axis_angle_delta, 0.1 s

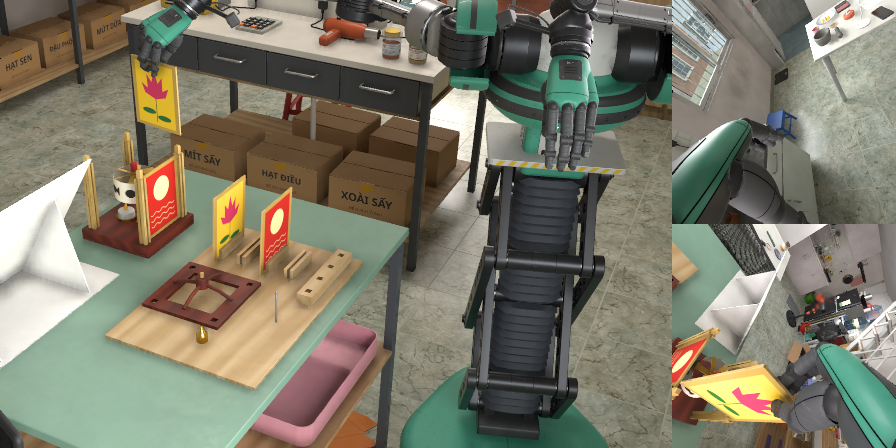R 7 -870 378, -15 -38 -91, 88 -47 5, 0, tips 15 38 124, 24 52 126, 6 54 125, -10 42 57, -22 41 52. L 488 -92 483, 0 0 -100, -100 0 0, 96, tips 15 12 123, 21 -106 124, 4 -106 125, -13 -107 122, -28 -104 102. Base. Camera 1775 -303 1056, -86 -8 -50, -11 99 3

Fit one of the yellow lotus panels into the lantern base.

right position: -0.8 -1.9 -1.6; rotation: -0.22 0.02 0.97 4.8; thumb: 0.1 0.8 -0.2; index: -0.1 -0.5 -0.2; middle: 0.0 -0.4 -0.2; ring: 0.0 0.0 0.0; little: 0.1 0.0 0.0
left position: 0.1 0.0 0.0
base: 0.0 0.0 0.0
